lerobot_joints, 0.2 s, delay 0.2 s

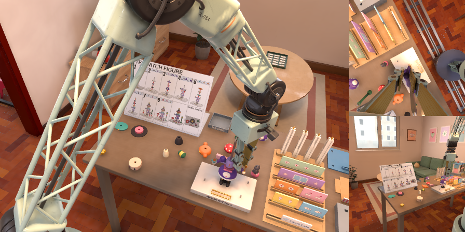R joints 39 27 112 0 41 88, 561 -424 178, 0 0 -100, -81 59 0, 21. Torso joints 13. Camera -125 -415 956, 70 27 -66, 38 -92 3
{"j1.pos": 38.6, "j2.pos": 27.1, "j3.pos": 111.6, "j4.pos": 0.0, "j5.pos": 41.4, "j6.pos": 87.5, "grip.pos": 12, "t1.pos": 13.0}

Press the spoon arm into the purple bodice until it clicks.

{"j1.pos": 38.6, "j2.pos": 27.5, "j3.pos": 111.8, "j4.pos": 0.0, "j5.pos": 40.8, "j6.pos": 88.1, "grip.pos": 21, "t1.pos": 13.0}
